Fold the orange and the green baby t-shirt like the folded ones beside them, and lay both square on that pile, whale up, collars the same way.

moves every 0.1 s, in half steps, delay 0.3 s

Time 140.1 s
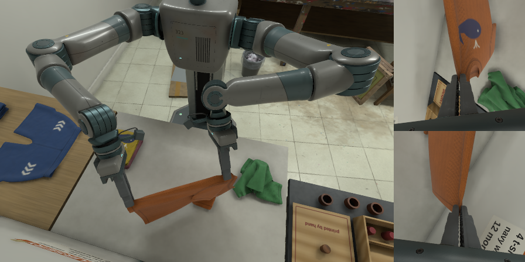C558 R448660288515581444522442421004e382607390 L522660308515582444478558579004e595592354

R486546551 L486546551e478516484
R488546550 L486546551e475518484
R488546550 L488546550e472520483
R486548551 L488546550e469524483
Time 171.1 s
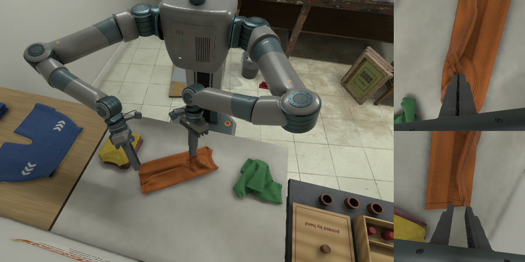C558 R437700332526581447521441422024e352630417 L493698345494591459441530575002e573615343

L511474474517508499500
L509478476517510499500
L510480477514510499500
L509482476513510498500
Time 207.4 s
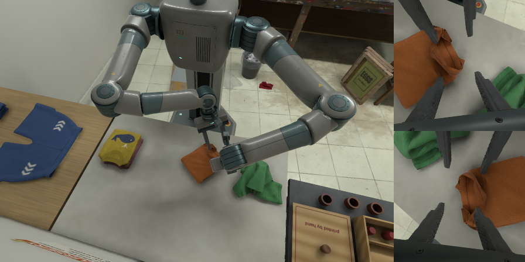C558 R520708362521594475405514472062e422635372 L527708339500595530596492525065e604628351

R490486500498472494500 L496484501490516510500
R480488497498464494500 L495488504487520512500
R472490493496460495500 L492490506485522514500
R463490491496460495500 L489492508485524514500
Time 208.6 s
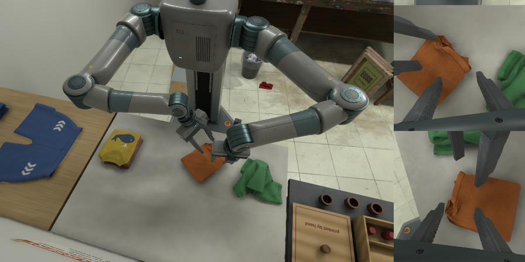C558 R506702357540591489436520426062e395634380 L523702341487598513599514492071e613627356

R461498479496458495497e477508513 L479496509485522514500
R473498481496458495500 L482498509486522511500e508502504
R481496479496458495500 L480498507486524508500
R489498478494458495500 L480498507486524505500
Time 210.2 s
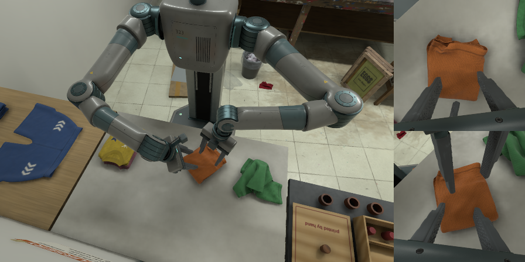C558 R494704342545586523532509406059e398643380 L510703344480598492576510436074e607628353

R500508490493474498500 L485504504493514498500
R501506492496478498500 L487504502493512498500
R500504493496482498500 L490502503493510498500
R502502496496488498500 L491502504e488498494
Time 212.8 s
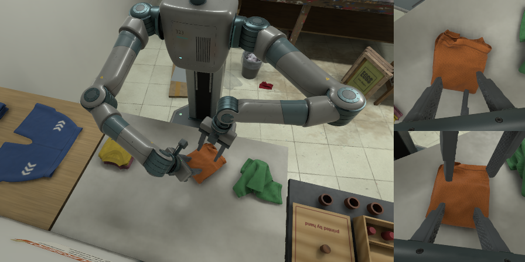C558 R495707337539586532563500422059e409646376 L509696345478597488585514450067e609625354

R502502506 L517476502517462502500
R501504504 L518476501517460499500e513486508
R502506506 L520478503517460499497e510488507
R502508506 L520478503516462501500e512488509
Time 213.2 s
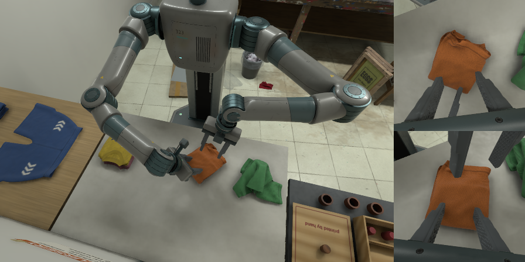C558 R496707338539586532563500422059e409646376 L512691345477597491593520470067e612623356

R502508506 L521478501517462502500e520492513
R502512506 L522480503517462502500
R502514506 L524480502518460501500
R504514505 L523480500516460501500
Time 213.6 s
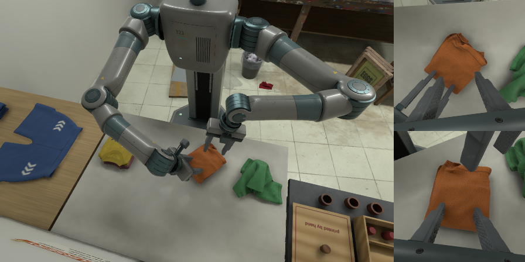C558 R496709338539586532563500422059e409647376 L516688345478597496597522495064e615621358

R501514504 L523480500516462501497
R501514504 L524482502516464501500
R502512506 L521484501516466501500
R504512505 L518486501514470502500
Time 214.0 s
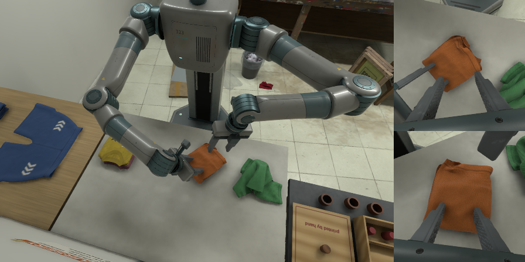C558 R497711339539586532563500422059e409648377 L520685345477597500596522518064e618620360

R502510503 L516488501511474502500
R501510504 L514490502508480501500
L510492503506484501500
R501506504 L507494502504490499500
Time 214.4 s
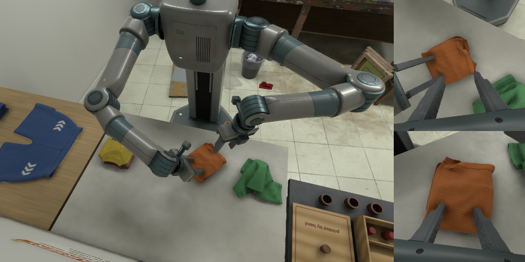C558 R498714339539587532563500422059e410650377 L524682344476597505589520542061e622620363

hold
L501498502
hold
hold
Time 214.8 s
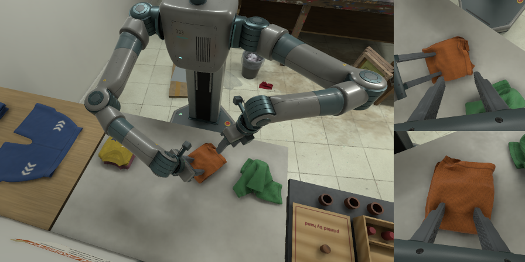C558 R498715339539587531563500422059e410650377 L526681344475597506584518551061e624620365

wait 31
R498504504
R495504506500498500500
R492504509500494500500
R485502514498492501500
R479502519498488501500
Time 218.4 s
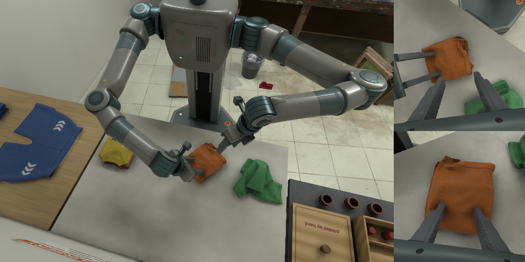C558 R498715339539587531563500422059e410650377 L526681344475597507584518551061e624620365

R471502525498484501500
R465500529500482503500
R459500531500480503500
R457500535500478503500
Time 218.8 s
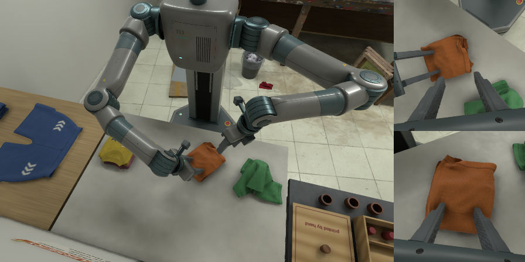C558 R496715340538587532566499425059e409650377 L526681344475597507584518551061e624620365

R455502537498478501500
R453502538498476501500
R455502537500478503500
R456502538500478503500
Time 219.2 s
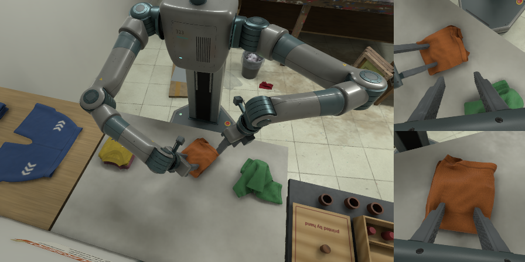C558 R489715346532587536575499434059e403650379 L526681344475597507584518551061e624620365

R457502540501478502500
R459502541500476500500e478492507
R461500542501476502500e480492507
R463500541500478503500
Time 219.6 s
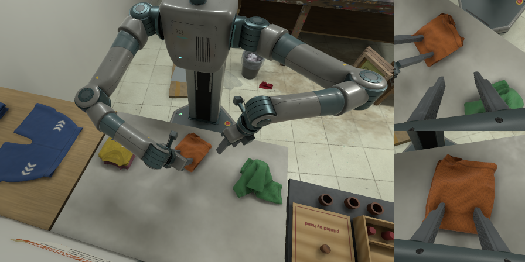C558 R482715352527588539583499444059e398649381 L526681344475597507584518551061e624620365

R470502543500478503500
R473502543498480501500
R475502547500482500500
R476502548501486502500
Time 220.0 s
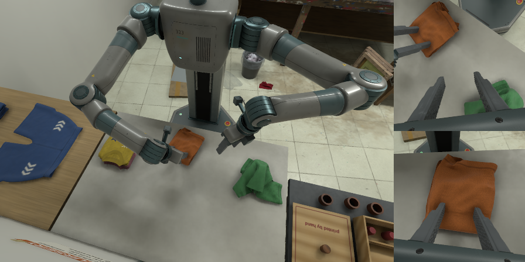C558 R476715358521588542590500456059e394648382 L526681344475597507584518551061e624620365

R480502550501488502500
R483500551501488502500
R486500551500488500500
R489502548502488499500
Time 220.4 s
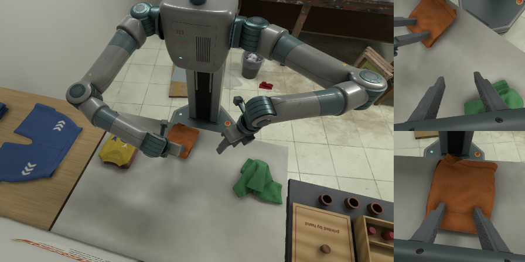C558 R473715365517588543593499464059e391648384 L526681344475597507584518551061e624620365

R491502542
R495502536501492502500
R496500528501494502500
R497500522
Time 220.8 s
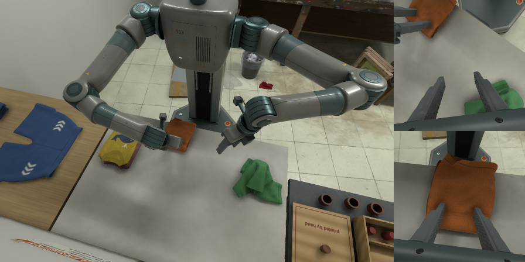C558 R470715373514588544596499472059e387649386 L526681344475597507584518551061e624620365

hold
hold
hold
hold
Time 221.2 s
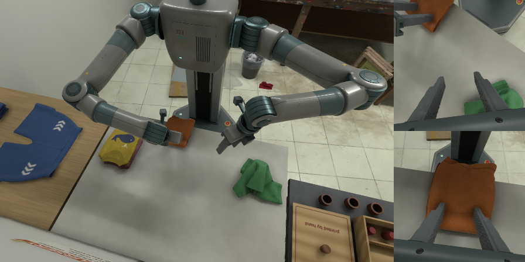C558 R470715378512588545597500474059e387649387 L526681344475597507584518551061e624620365

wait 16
R498498504 L497498502500498500500
R498494504498502501500 L496498501
R498486504 L493500500498496501500
R497480502497506502503 L491500502498496501500
R498472501497508502503 L488500501500494503500
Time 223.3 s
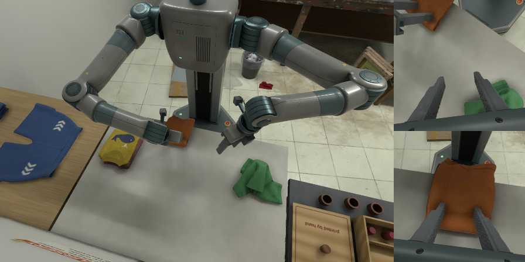C558 R470714378512588545597500474059e387649387 L526681344475597507584518551061e624620365

R497466500495510504500 L486502501500492503500
R497460500495510504497 L483502498498490504500
R496458498495512504500 L480504497497490502500e492496493
R495462496495516504503 L479504499498488504500
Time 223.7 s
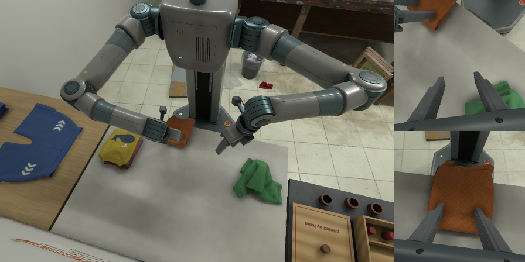C558 R470712378512589544596501472062e386647387 L525681344474596506583519553061e623620364

R495466496492520503504 L474504499498488504503
R494472495491526502500 L473504498498486504500
R492476493489534498500 L470506497498484504500
R490480493488538497500e455482530 L470506497496482505500
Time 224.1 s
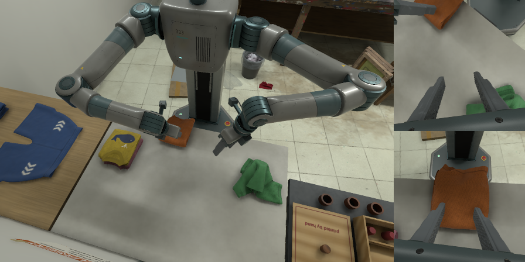C558 R469704377514591540593502463063e383641388 L521682343472596503578521559061e622620363

R487480490488542497500 L470506497498482507500
R486480485488542497500 L470506497498482507500
R486482485488542497503 L470506497498482507500
R484484482488540497500 L469506496496482505500
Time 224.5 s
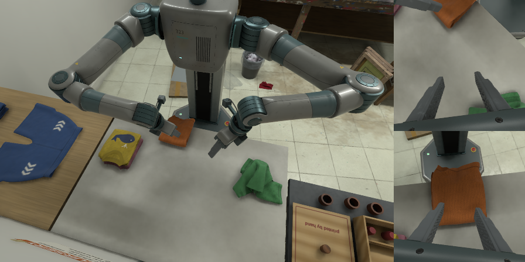C558 R468700376521593530584499445063e376637392 L516684342469595499571524566064e620621362

R483484481486540495500 L469506496498482504500
R482484476486540495500 L469508496498482504500
R479486476486542498500 L469508496498484507503
R478486474486542498500 L466508495498484507500
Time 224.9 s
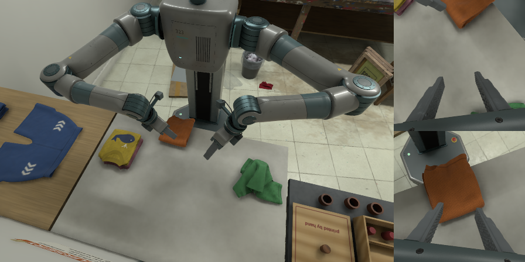C558 R466697372528595516567493426066e368636398 L511685342466594494563528573064e617622360

R477488473488540497500 L466506495498482507500
R475488471488540497500 L466508495496482505500
R475490467488540497503e478494524 L466508495496482505500e469502483
R473490465486542498500e480494523 L465508494496482505500
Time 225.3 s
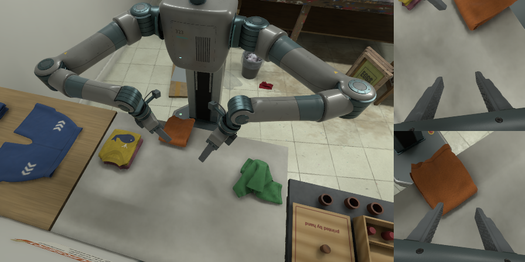C558 R463695368532595502549486414066e364635402 L506687340464593490555530578067e615623358

R472490463485542497500e478494524 L465508494496482505503
R471492465485540497500 L465508494496482505500
R468494461488540497500 L464510495498482504500
R470492460488538497500 L465506494499484506500
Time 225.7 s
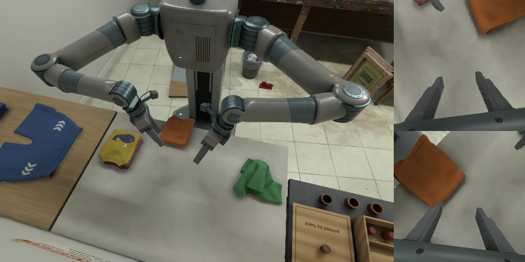C558 R458694362532594487526478406069e360633407 L500688339463591484545533583067e610624355

R471494462488536497500 L466508495498484507500
R475496467489532498500 L470506497496486505500
R475496471492530499500 L473506498498488504500
R478498474492524499500 L478504497498490504500
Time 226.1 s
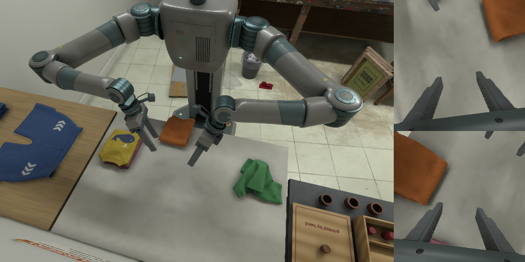C558 R452693354528591470499469405069e356634411 L493690338462590479534535587070e603626351

R481498479493520498500 L482504496500492503500
R488498484494514499500 L486502498498494501500
R492498489497510500500 L490500500498496501500
R495498494498506501500
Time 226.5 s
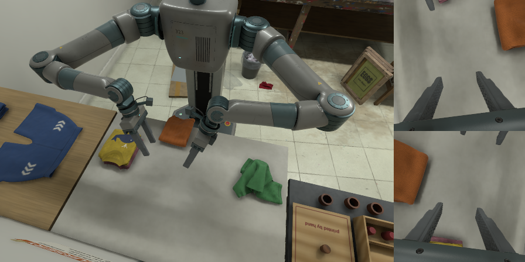C558 R448692349523589461482464408069e355635412 L489692337461589475526537589070e599628349

hold
hold
hold
hold
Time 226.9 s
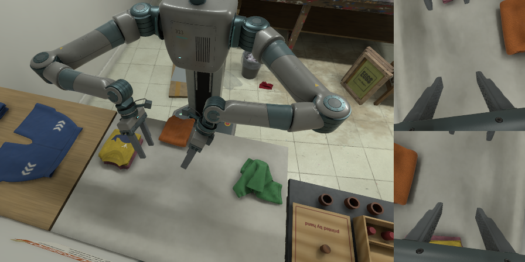C558 R446692347521588458477463410069e356636412 L487692336461588473524538590070e598629349

hold
L501500502
R502498503 L503500500
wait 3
B499500500
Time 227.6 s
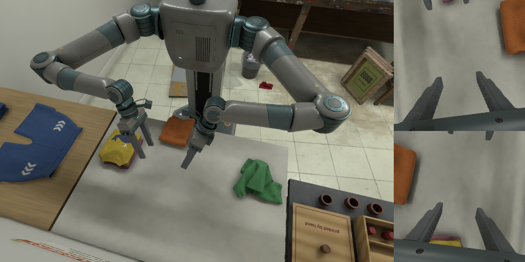C558 R446692347521588458477463410069e356636412 L487692336461588473524538590070e598629349

B492500500
R501498502 B478499500
B462498499
R503492510497500500500 B450497499
B444496499
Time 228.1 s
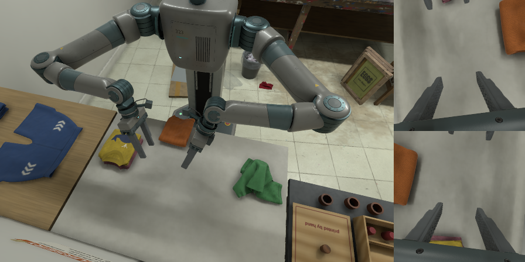C558 R447693348521589459477463410069e356636413 L488693338461588474524537590070e598629350

B443496499
B447496499
B455497499
B468498499
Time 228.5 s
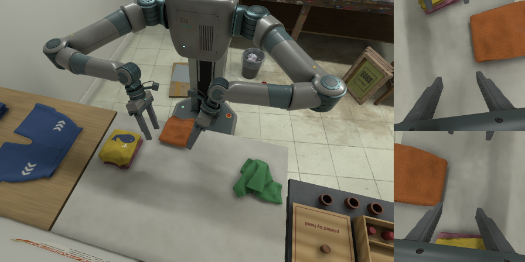C558 R451692374521588457476462410069e360636439 L492692363461588473524538589070e603629375

B483499500
hold
hold
B500500499
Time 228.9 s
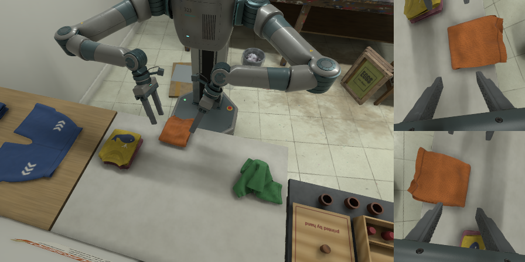C558 R453692388521588457476462411069e363636452 L494692378461588473524538589070e605629388

B497500500
B495500500
B494500500
B494499500
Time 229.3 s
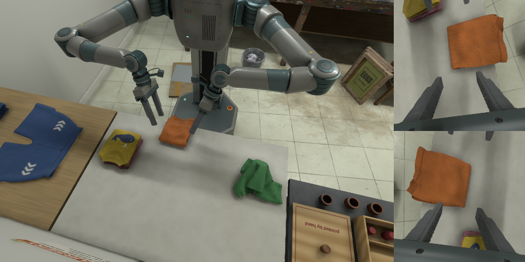C558 R453693387521588458476463410069e363636453 L494693376461588474524537590070e605629389

B494499500
B493499500
B492500499
B492500500
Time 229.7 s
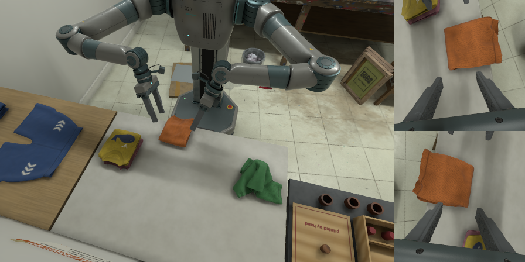C558 R454692390521588458476462410069e364636456 L495692380461588473524538589070e606629392

B491500500
B490499500
B490499499
B490499500
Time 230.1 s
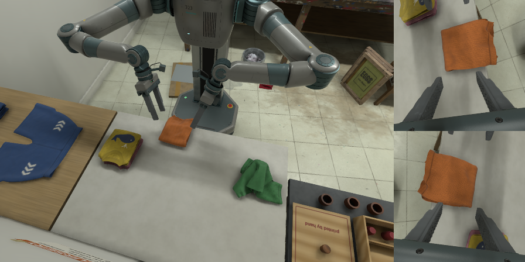C558 R455692394521588458476462410069e364636460 L496692383461588473524538589070e606629395

B490499500
B489499500
B489500500
B489500500
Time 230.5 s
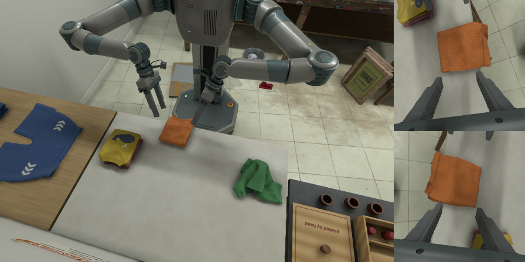C558 R455692398521588458476463410069e365636463 L496692387461588474524538589070e607629398

B489499500
B489499500
L500498503 B490499499
B490499499
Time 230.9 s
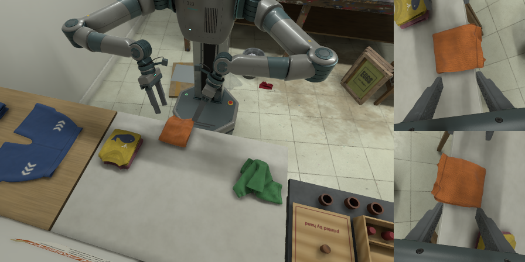C558 R456692403521588458476463410069e366636469 L497692392461588474524538589070e608629404

B490499500
B491500500
B491500500
B492500500
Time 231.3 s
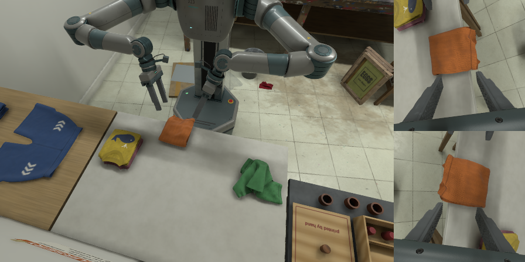C558 R457692407521588458476463410069e367636473 L498692397461588474525538589070e608629408

B492499500
B493499500
B494499500
B495500500
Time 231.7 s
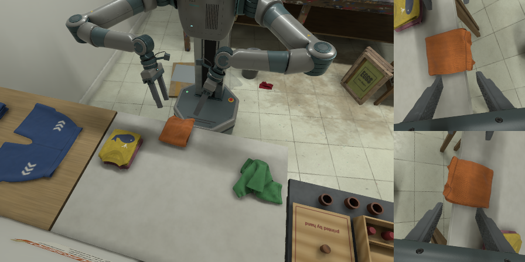C558 R458692411521588458476462410069e367636477 L499692400461588474525538589070e609629412

B496500500
B497500500
B498500500
B498500500
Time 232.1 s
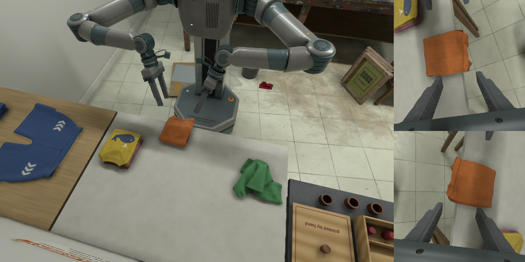C558 R458692413521588458476463410069e368636479 L499692402461588474525538589070e609629414

hold
hold
hold
hold
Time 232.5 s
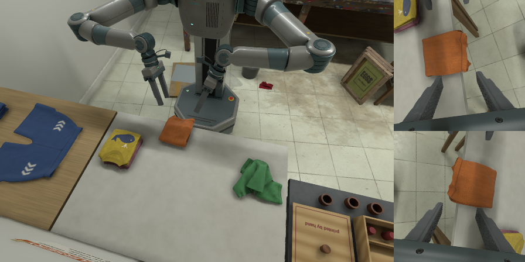C558 R458692414521588458476463410069e368636480 L499692403461588474525538589070e610629415

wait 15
R501502502 L501502502
R501512502e502516499 L501512502e499516498
R501528502e502532499 L501528502e499532498
R500546503e500548500 L500546503e497548500
R500558500e500558500 L500560503e497558500
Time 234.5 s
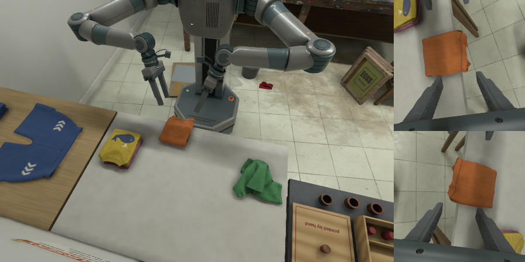C558 R458692414521588458476462410069e368636480 L499692403461588474525538589070e610629415

R500558503e500558500 L500558503e499558498
R501554502e502556499 L501554502e500558500
R501548502e502552499 L501548502e500552500
R501546502e502550499 L501546502e500550500
